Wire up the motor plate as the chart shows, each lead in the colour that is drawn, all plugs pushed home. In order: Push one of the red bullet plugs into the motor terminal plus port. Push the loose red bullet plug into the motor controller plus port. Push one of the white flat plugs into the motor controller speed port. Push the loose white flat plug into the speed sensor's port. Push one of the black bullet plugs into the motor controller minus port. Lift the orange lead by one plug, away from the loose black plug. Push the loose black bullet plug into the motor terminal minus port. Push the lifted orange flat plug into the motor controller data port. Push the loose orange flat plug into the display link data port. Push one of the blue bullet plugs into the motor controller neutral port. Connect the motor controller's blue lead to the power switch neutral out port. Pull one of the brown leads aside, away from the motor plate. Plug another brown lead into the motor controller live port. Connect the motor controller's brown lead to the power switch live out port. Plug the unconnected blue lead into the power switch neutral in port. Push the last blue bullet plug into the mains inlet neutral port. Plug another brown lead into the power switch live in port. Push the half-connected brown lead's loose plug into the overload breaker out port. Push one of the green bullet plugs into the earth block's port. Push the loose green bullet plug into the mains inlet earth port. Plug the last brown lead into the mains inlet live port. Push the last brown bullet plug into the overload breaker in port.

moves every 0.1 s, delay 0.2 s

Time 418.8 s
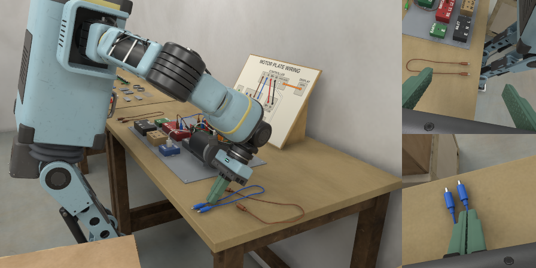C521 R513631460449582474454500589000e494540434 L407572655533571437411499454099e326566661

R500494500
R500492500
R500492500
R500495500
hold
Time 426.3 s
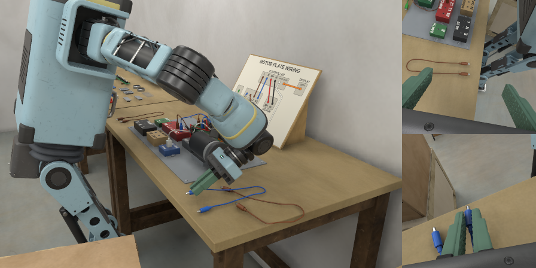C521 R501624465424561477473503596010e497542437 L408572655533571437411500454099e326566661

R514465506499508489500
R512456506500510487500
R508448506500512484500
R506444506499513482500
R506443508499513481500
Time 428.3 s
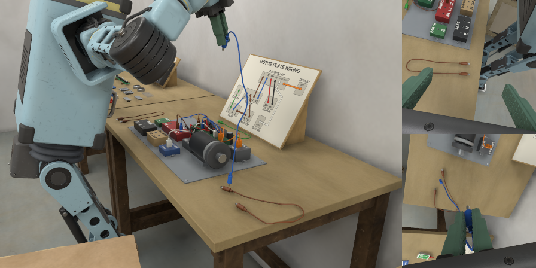C521 R522531486530594514548472583010e480528424 L407572655533571437411499454099e326566661

R523481520508506488500
R521484518506505489500
R519488517506503490500
R518491516507503492500
R516494514508503493500
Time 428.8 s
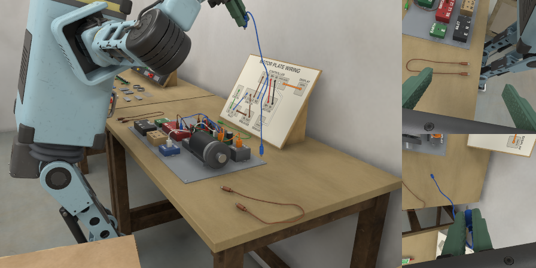C521 R535520497553582523548449571010e487525428 L407572655533571437411499454099e326566661

R513496512507502494500
R507498507504501496500
R502500503
hold
hold
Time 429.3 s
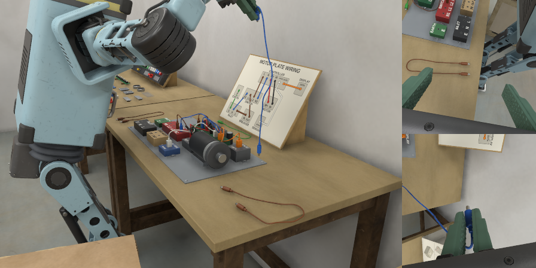C521 R543516504563572530544435562010e489525430 L408572655533571437411499454099e326566661

hold
hold
hold
hold
hold
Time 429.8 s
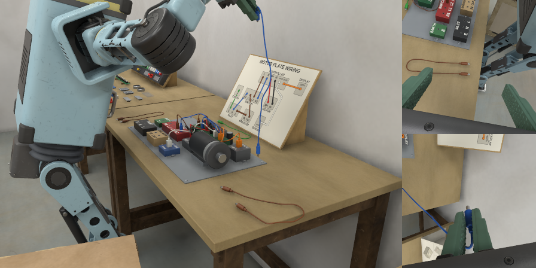C521 R543517504563571530544435562010e489525430 L408572655533571437411499454099e326566661

hold
hold
R506499506504501497500
R511498513509502495500
R512499519512503494500
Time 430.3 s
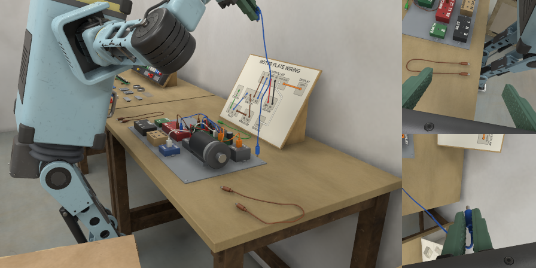C521 R543517504563571530544435562010e489525430 L407572655533571437411499454099e326566661

R511500523513503494500
R508500526514503496500
R505500528516503497500
R506499535519504497500
R508499542523505497500
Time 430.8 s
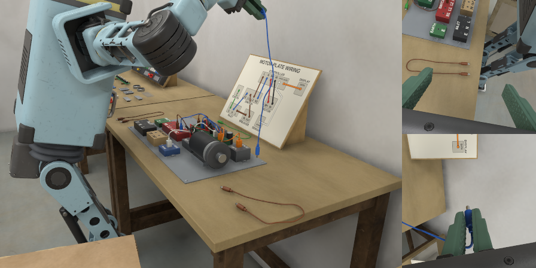C521 R548516515571558540540420544010e490526430 L407572655533571437411499454099e326566661

R507500548526506498500e518499515
R502500551528506500500e522499520
R496499552529506503500e527500528
R492500553530506507500e531503535
R488499553529505511500e532503542
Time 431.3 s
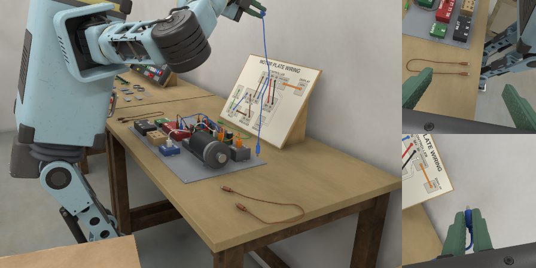C521 R551516538577534553540408501010e498525438 L408572655533571437411499454099e326566661

R485501553528505514500e532504546
R483500552526504517500e529503551
R480500552524503521500e526504554
R478500551523503524500e521502557
R477501551521503526500e516502558
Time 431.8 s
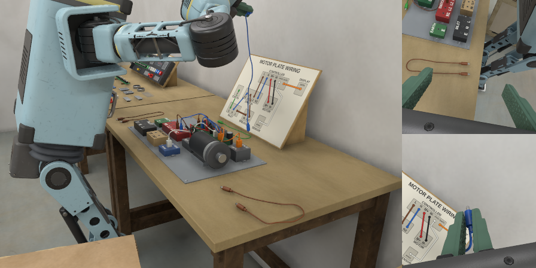C521 R544516567576522561557433453010e515527461 L408572655532571437411499454099e326566661

R476501551518502527500e511501558
R476501551515501529500
R476502550513501531500
R475500550511502532500
R475501550508502532500
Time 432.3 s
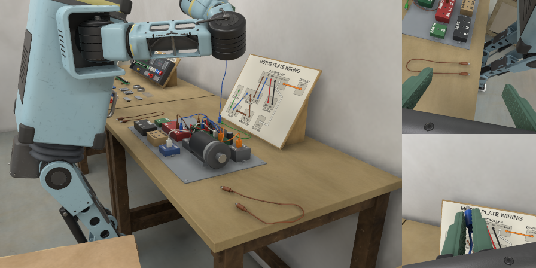C521 R532516595565535568575488434010e523528493 L408572655532571437411499454099e326566661

R475502550506501531500
R475504550504501531500
R474507549501502531500
R474514547499503531500
R476520543498504530500
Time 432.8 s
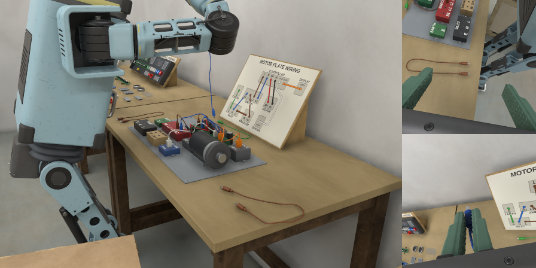C521 R518517623538558572563541434010e519529523 L407572655532571437411499454099e326566661

R479526534497506529500
R481530525496507527500
R481532517495507526500
R480534510494507525500
R479536503493508523500
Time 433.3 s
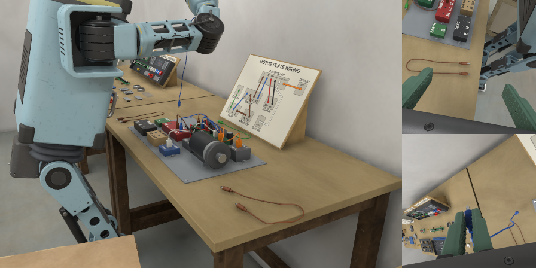C521 R505529644507574567525563427010e509533544 L407572655532571437411499454099e326566661

R479539496492509521500
R481542486491509520500
R484545476491510519500
R484545468491510517500
R483543462491510516500
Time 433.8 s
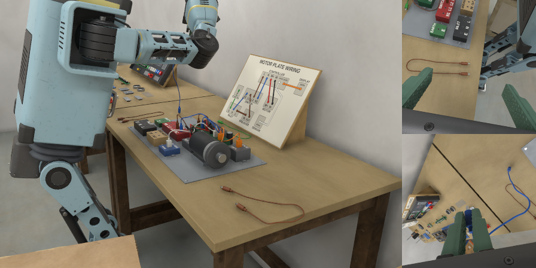C521 R494550644482581557486555418010e505546547 L407572655533571437411500454099e326566661

R482540457491510514500
R481539454491511513500
R481539455492511512500
R483541458492511511500
R486543464492510511500
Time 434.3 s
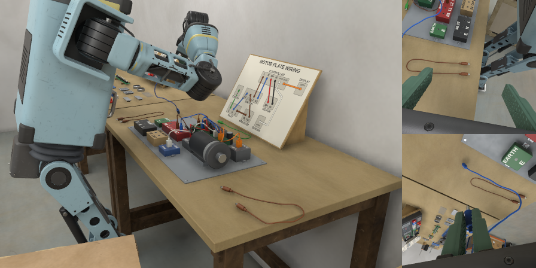C521 R485573623470582549455533417010e507569531 L407572655533571437411500454099e326566661

R488543470492510510500
R490540474493508507500
R491536476495507505500
R492531479496506505500
R494527483496506505500
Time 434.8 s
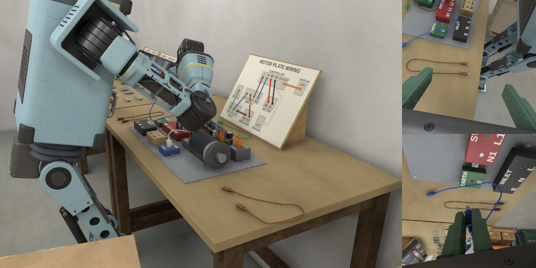C521 R477596604463582544436511424010e502586511 L408572655533571437411500454099e326566661

R496526489496505504500
R498527495497505503500
R499523499498503502500
R500517500
R501509500
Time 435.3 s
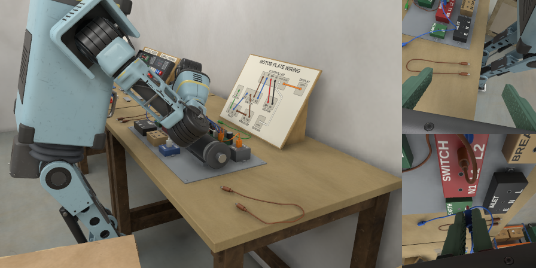C521 R475612597461582542427501432010e496594501 L407572655533571437411500454099e326566661

hold
hold
R500500500
hold
hold
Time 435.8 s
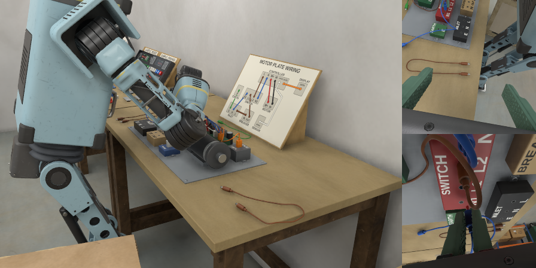C521 R475617596461582542427500432010e495595500 L407572655533571437411500454099e326566661

hold
hold
hold
hold
hold
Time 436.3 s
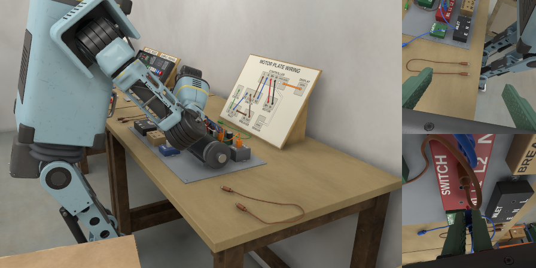C521 R475617596461582542427500432010e495595500 L407572655533571437411499454099e326566661

hold
hold
hold
hold
R503501503
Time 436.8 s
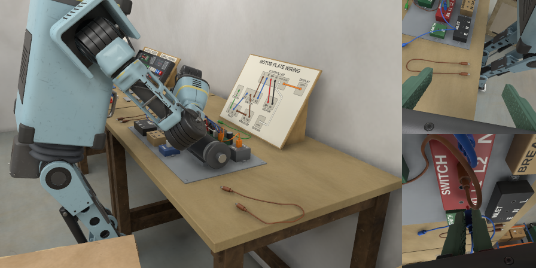C521 R475617597461582542427500432010e495595500 L407572655533571437411499454099e326566661

R506503505
R505504504
R502503502
R500503500
R499503500
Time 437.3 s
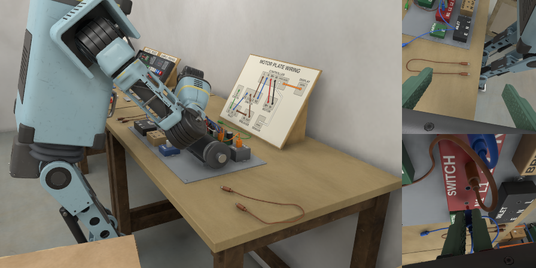C521 R476618598461582542427499432010e495595501 L408572655533571437411499454099e326566661

R500504500
R500503500
R500502500
hold
hold
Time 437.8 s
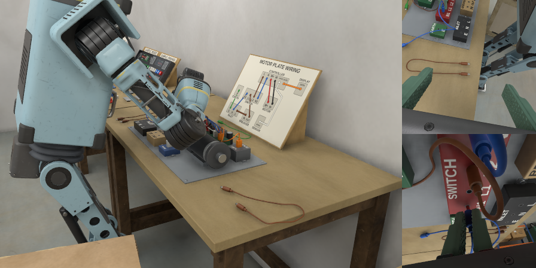C521 R476619598461582542427500432010e494595501 L407572655533571437411500454099e326566661

R500503500
R500505500
R500507500
R500508499
R500509499
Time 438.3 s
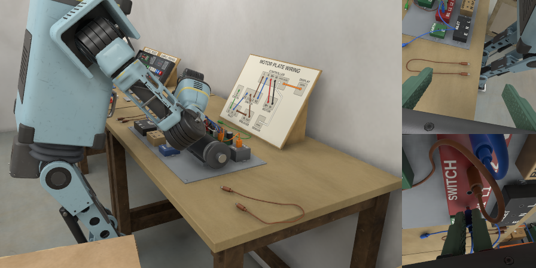C521 R476620598461582542427500432010e494595501 L407572655533571437411500454099e326566661

R500511499
R500513500
R500512499
R500513499
R500514499
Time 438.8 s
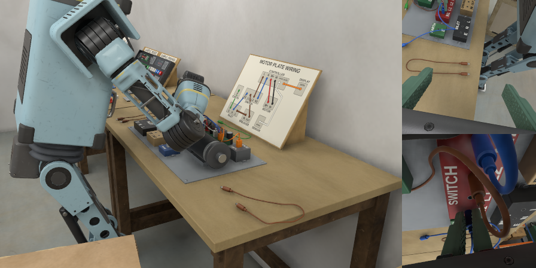C521 R476621598460581543427500432010e494596500 L407572655533571437411500454099e326566661

R501500501500500500500
R501500500499500499500
hold
hold
hold
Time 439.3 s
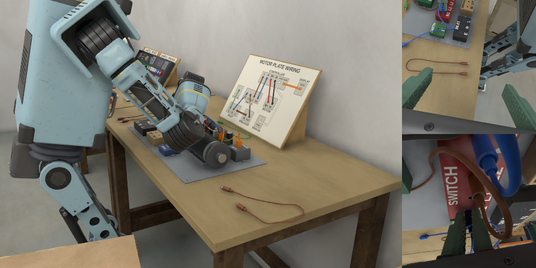C521 R476621598460581543427500432010e494596500 L407572655532571437411499454099e326566661

hold
R501501500499501500511
R500501499
R500500499499500499500
hold
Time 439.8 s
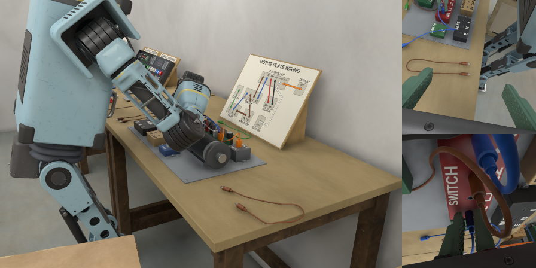C521 R476622598461581543426500432021e494596500 L407572655533571437411500454099e326566661

hold
R501488498
R505471495500500500512
R508457492500499499500
R510451491501497497500
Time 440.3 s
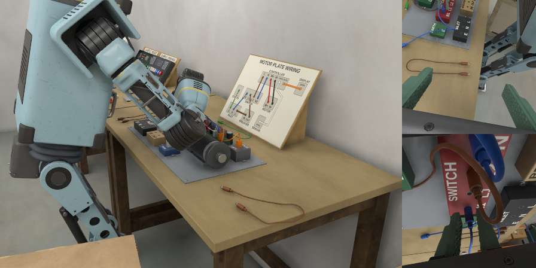C521 R477618597461582542427500432021e494595500 L407572655533571437411500454099e326566661

R508457501503492489500
R505470516505485480500
R502482527508481475500
R500490530511480473500
R499495531513481474500
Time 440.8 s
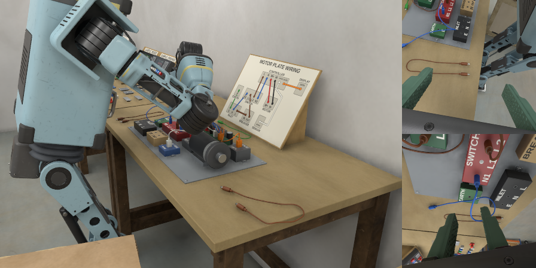C521 R481597599473587542441519422033e504585506 L408572655533571437411500454099e326566661

R498498532514481475500
R498501535515480476500
R497503539515479477500
R497507541510477477500
R496510542504476476500e499483530
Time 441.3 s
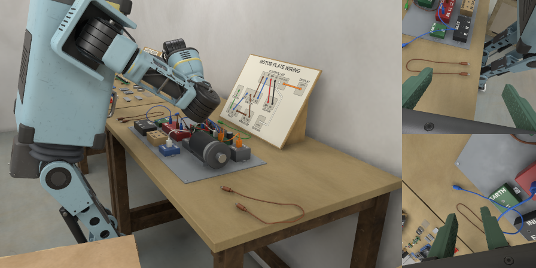C521 R480595618496581558491558419033e505580517 L407572655533571437411499454099e326566661

R497513540499477475500
R497515536495479474500
R497518530493480473500
R498519526494481472500
R499522522496481471500
